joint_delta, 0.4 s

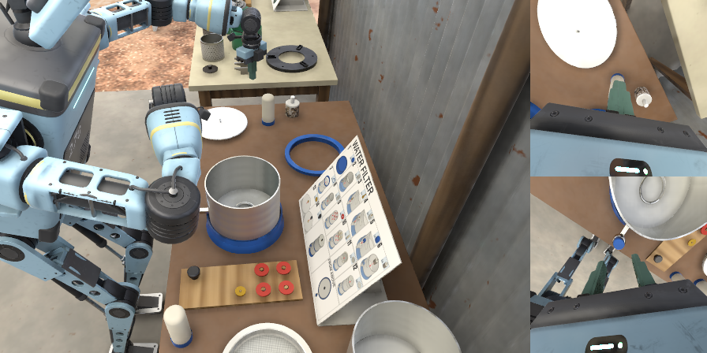R joints 99 16 -84 120 -99 97 54, 334 -11 243, -1 1 -100, 75 -66 -1, 45. L joints 104 61 -93 65 91 -79 -43, 535 542 187, -1 0 -100, 72 69 -1, 0. Torso joints 447. Base. Camera 517 -806 962, 3 72 -69, 100 -5 -1

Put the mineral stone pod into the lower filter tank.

L496502504479500501477500
